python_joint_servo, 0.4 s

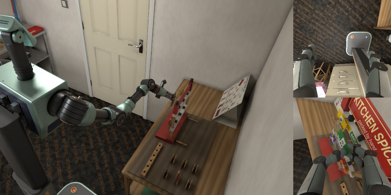R joints 41 2 59 -29 -60 101, 761 -361 310, 60 -46 -66, -24 -89 39, 0, tips 0 2 140, 12 17 147, -12 15 147. L joints -32 4 135 1 -103 89, 243 256 185, 0 4 -100, -5 -100 -4, 126, tips 0 75 145, 12 -74 147, -12 -74 147. Torso joints 916. Base. Camera -326 -819 1329, 64 39 -66, 55 -83 5
right.servo_j([0.713, 0.033, 1.022, -0.512, -1.055, 1.757])
right.gripper.move(0.000)
right.move_thumb(0.000, 0.002, 0.140)
right.move_index(0.012, 0.017, 0.147)
right.move_middle(-0.012, 0.015, 0.147)
left.servo_j([-0.556, 0.066, 2.354, 0.013, -1.797, 1.560])
left.gripper.move(0.126)
left.move_thumb(0.000, 0.075, 0.145)
left.move_index(0.012, -0.074, 0.147)
left.move_middle(-0.012, -0.074, 0.147)
torso.move(0.916)
base.move(0.000, 0.000, 0.000)

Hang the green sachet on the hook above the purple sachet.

right.servo_j([0.716, 0.049, 1.010, -0.495, -1.044, 1.753])
right.move_thumb(0.000, 0.004, 0.139)
right.move_index(0.012, 0.014, 0.146)
right.move_middle(-0.012, 0.011, 0.146)
